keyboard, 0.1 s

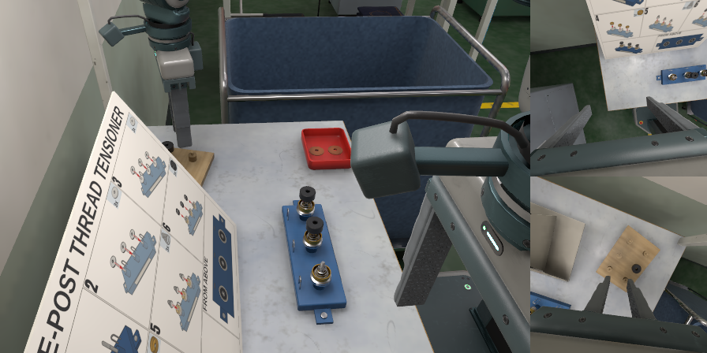R -136 458 641, 1 100 -1, -30 1 95, 39. L 137 309 142, 0 100 0, -11 0 99, 128. Base. Camera 555, 2 66 75, 100 -2 0

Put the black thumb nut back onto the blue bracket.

R> a8 f7 w6
